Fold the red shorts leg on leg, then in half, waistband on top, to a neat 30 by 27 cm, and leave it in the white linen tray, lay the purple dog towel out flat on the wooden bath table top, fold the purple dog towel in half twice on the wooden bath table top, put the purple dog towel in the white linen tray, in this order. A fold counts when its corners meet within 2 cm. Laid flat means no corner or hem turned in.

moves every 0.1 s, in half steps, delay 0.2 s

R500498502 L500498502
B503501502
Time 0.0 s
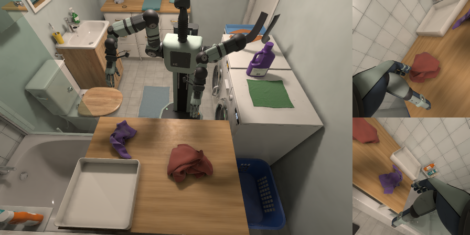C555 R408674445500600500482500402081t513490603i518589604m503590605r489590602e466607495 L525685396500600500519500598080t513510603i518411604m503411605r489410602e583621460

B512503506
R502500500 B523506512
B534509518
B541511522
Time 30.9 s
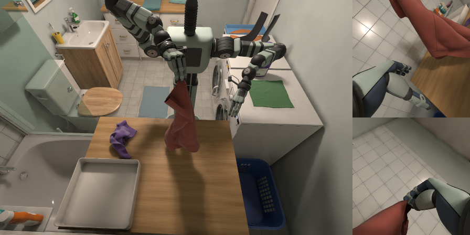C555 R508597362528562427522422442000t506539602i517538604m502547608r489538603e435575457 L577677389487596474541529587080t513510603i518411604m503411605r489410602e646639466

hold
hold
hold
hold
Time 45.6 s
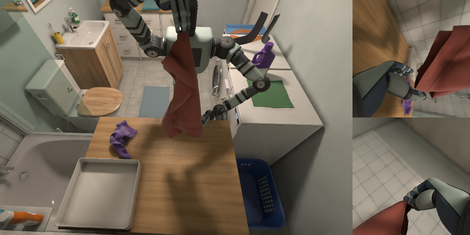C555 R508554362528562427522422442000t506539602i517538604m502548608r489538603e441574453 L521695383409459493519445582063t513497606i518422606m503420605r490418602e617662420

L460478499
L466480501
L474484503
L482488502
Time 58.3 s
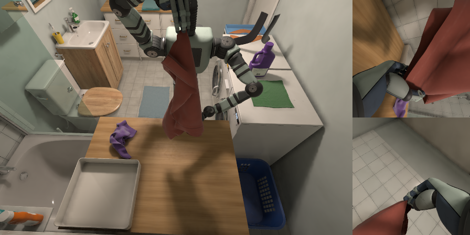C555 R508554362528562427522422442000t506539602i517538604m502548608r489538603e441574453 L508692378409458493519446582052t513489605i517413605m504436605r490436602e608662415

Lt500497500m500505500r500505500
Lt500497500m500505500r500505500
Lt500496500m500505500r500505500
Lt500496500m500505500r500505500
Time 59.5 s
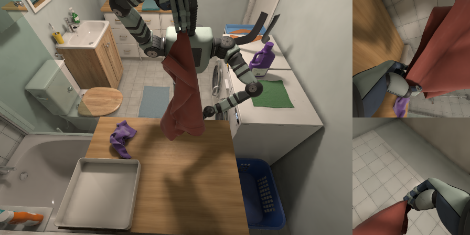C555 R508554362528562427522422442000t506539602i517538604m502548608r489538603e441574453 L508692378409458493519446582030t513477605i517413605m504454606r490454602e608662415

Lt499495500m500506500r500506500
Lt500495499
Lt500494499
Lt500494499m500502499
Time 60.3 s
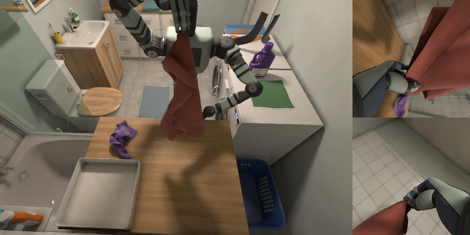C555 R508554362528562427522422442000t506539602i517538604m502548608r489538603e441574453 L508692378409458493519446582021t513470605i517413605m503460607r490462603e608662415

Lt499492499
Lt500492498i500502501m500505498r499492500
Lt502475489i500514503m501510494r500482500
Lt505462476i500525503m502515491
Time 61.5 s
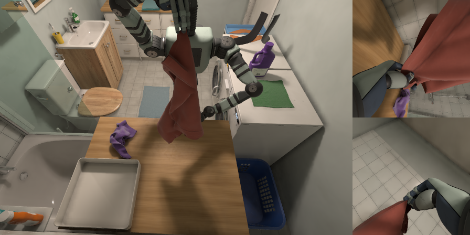C555 R508555362528562427522422442000t506539602i517538604m502548608r489538603e441574453 L508692378410458493519446582000t519443595i517431608m505470600r490444603e608662414

hold
hold
hold
hold
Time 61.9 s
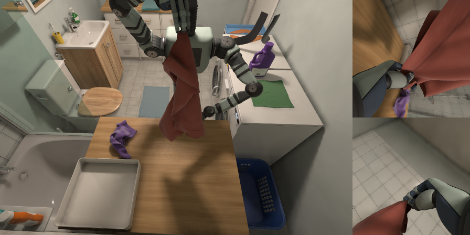C555 R508555362528562427522422442000t506539602i517538604m502548608r489538603e441574453 L508692378410458493519446582000t519443595i517431608m505470600r490444603e608662415

hold
hold
hold
hold
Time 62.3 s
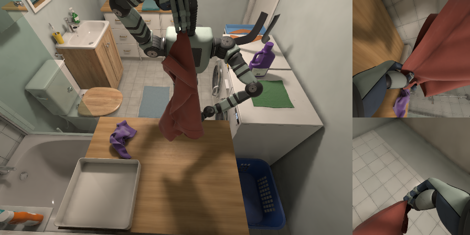C555 R508555362528562427522422442000t506539602i517538604m502548608r489538603e441574453 L508692378409458493519446582000t519443595i517431608m505470600r490444603e608662415

hold
hold
hold
hold
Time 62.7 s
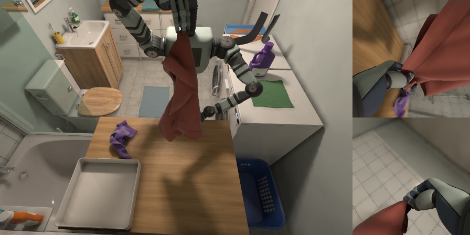C555 R508555362528562427522422442000t506539602i517538604m502548608r489538603e441574453 L508692378409458493519446582000t519443595i517431608m505470600r490444603e608662415

hold
hold
hold
hold
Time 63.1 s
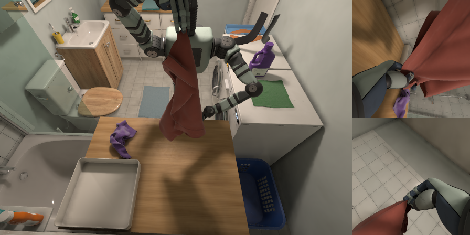C555 R508555362528562427522422442000t506539602i517538604m502548608r489538603e441574453 L508692378409458493519446582000t519443595i517431608m505470600r490444603e608662415

hold
hold
hold
hold
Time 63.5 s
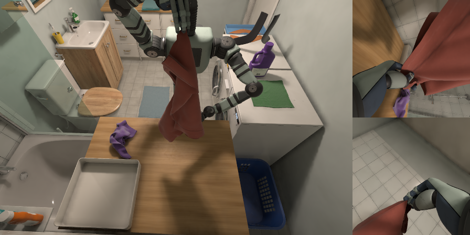C555 R508555362528562427522422442000t506539602i517538604m502548608r489538603e441574453 L508692378409458493519446582000t519443595i517431608m505470600r490444603e608662415

hold
hold
hold
hold
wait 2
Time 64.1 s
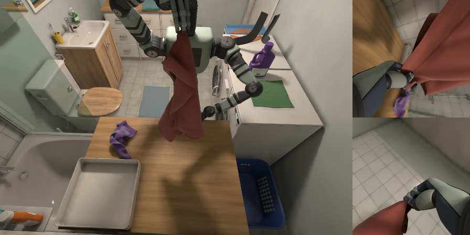C555 R508555362528562427522422442000t506539602i517538604m502548608r489538603e441574453 L508692378409458493519446582000t519443595i517431608m505470600r490444603e608662415

hold
hold
hold
hold
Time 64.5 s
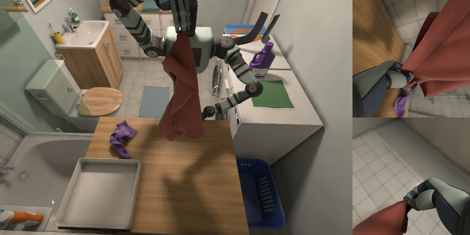C555 R508555362528562427522422442000t506539602i517538604m502548608r489538603e441574453 L508692378409458493519446582000t519443595i517431608m505470600r490444603e608662415

hold
hold
hold
hold
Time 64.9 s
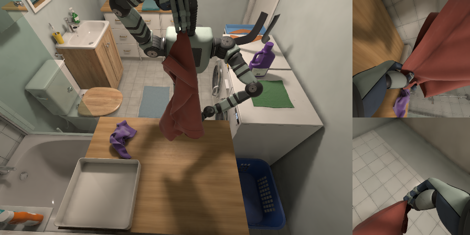C555 R508555362528562427522422442000t506539602i517538604m502548608r489538603e441574453 L508692378409458493519446582000t519443595i517431608m505470600r490444603e608662415

hold
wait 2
R498498504
R492500506 L506494504498500496500
R484502506502498500500 L514490504494500492500
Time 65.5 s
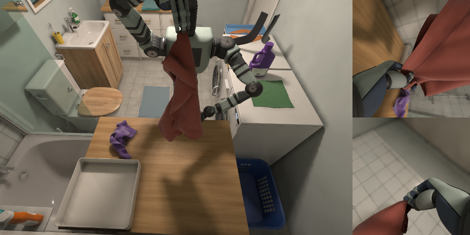C555 R508555362528562427522422442000t506539602i517538604m502548608r489538603e441574453 L508692378409458493519446582000t519443595i517431608m505470600r490444603e608662415

R474504507 L524484503490498486500
R466510509502498502500 L530476505488498482500
R458516509504498502500 L536470505485498478500e542458517
R454520509 L540466505483498476500
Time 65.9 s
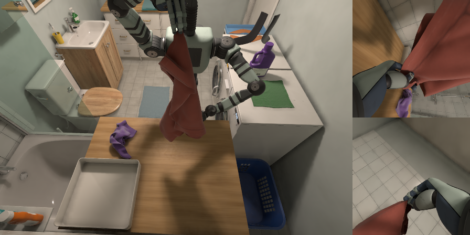C555 R504556363528563428523422442000t506539602i517538604m502548608r489538603e436575454 L512690379406465494514449585000t519443595i516431608m505470600r490444603e613656416

R454522509504498502500 L540460503483498476500
R456524509504498502500 L538460503483496474500
R458526509504498502500 L536460503481496474500
R458528509504498502500 L536458503481498474500
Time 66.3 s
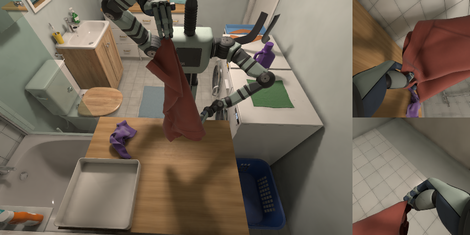C555 R494561364529565430525424440000t506539602i517538604m502548608r489538603e428580456 L520683379402482495504458590000t519442594i516431608m505471600r490444603e623645421

R460530509504498502500 L534456503483498474500
R462532509504498502500 L532454503483498476500
R464532509504498500500 L530454503481496474500
R466534509504498502500e468530499 L528452503481496474500
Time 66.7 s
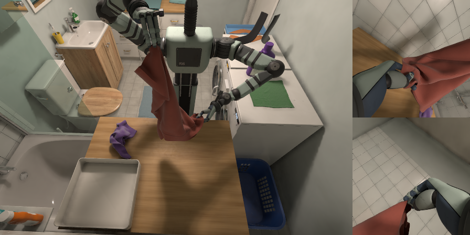C555 R485568365529567432527426438000t506539602i517538604m502548608r489538603e420585458 L528675379400501494494470595000t519442594i516431608m505471600r490444603e631634430

R466536507504498502500 L526452503483496474500
R466538507506498502500 L526452501483498474500
R468542509506498502500 L524448499483498474500
R468544509506498504500 L524444501483496474500
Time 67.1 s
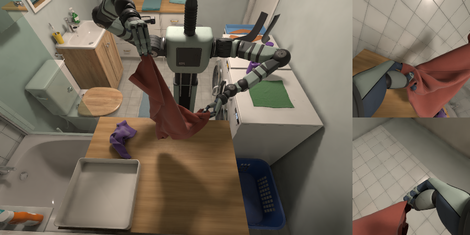C555 R477576366529570435528428436000t506539602i517538604m502548608r489538603e413591459 L534665379402519490487485598000t519442594i516431608m505471600r490444603e636626439

R468548509506498504500 L524440501481496474500
R468552509508498502500 L522438499481496474500
R468556509508498504500 L522436497483496474500
R468560507506498504500 L522436497483498474500
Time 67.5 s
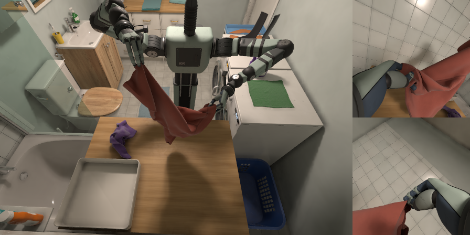C555 R470587367528573438531432433000t506539602i517538604m502548608r489538603e407598461 L540653378408536484483501599000t519442594i516431608m505471600r490444603e639619447

R470562507506498504500 L520434495483498474500
R474564509506498502500 L518432496483496474500
R476564509506498502500 L516428496481496474500e490464514
R478564507508498504500 L514430498481496474500e490474506
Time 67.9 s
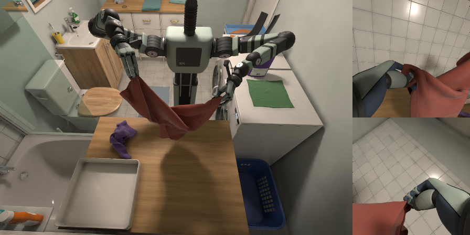C555 R463601368527577442533436430000t506539602i517538604m502548608r489538603e401607464 L545640376417551477483516597000t519442594i516431608m505471600r490444603e638611453

R484566504508498504500 L512430498483496474500e488478498
R488566504506498504500 L510428496483496476500e486476494
R492564504506498504500 L506430496481496476500e482472492
R496564504506498504500 L502430498481496474500e478466493
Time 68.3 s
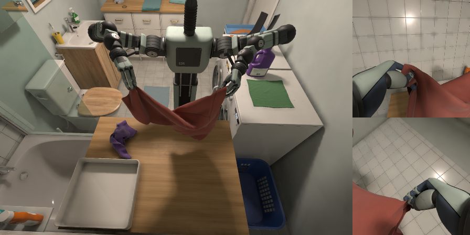C555 R459616369526581447536441428000t506539602i517538604m502548608r489538603e398614465 L548625375429562467485532594000t519442594i516431608m505471600r490444603e635606453

R502566504506496504500 L496430498483496474500e474462491
R506566504508496504500 L494428498483496476500e470462489
R512566504508496504500 L490428496483496476500e468462487
R516566502506496504500 L486428496483496476500e464462485
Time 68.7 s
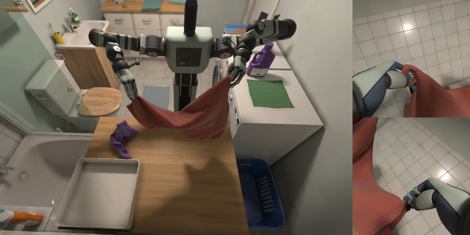C555 R458629369525583451538445426000t506539602i517538604m502548608r489538603e396618465 L548612373441569458489544589000t519442594i516431608m505471600r490444603e632600452

R522566501506496504500 L484428496483496476500e460462485
R526568501508496504500 L480426497483496476500e456458491
R530568501508494504500 L476426497481498474500e452456493
R534570501506494504500 L474424497481498474500e448460489
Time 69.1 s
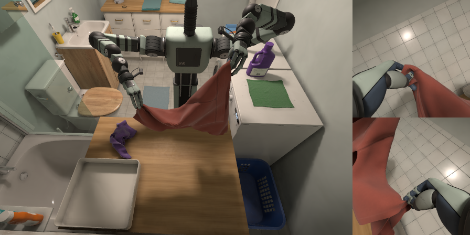C555 R462645369524587456542450424000t506539602i517538604m502548608r489538603e396621463 L546596371455573448496556583000t519442594i516431608m505471600r490444603e624591449

R540570501506496504500 L470424497483496476500e444460491
R542570501506496504500 L468426495483496478500e440460498
R540564501506496504500 L470432495483496480500
R538556503506496502500 L474442497486498482500
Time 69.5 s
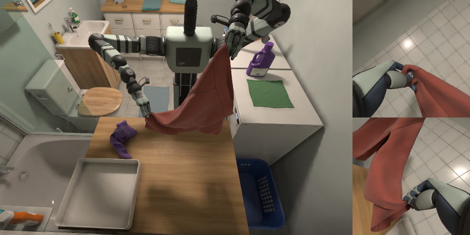C555 R470663368522590463547457423000t506539602i517538604m502548608r489538603e399620454 L539578369472573437508567574000t519442594i516431608m505471600r490444603e609580448

R530542503504498502500 L480454501490498486500e460482495
R522528503 L488466502492498490500e470492487
R514512502 L496482502e484498488
R506502502
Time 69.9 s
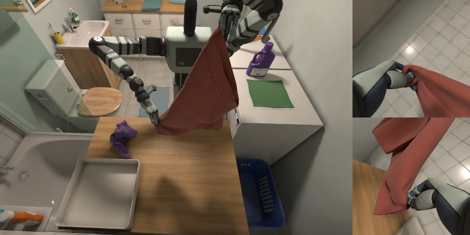C555 R477674368521592467549460422000t506540602i517538604m502548608r489538603e402620447 L533567367482570431516571568000t519442594i516431608m505472600r490444603e600575447

hold
hold
hold
hold
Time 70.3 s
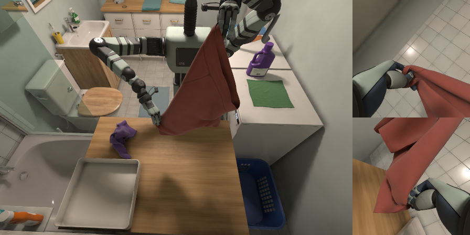C555 R478675368521592467549461422000t506540602i517538604m502548608r489538603e403620446 L533565367483569430516572567000t519442594i516431608m505472600r490444603e600575447

hold
hold
L502498504
hold
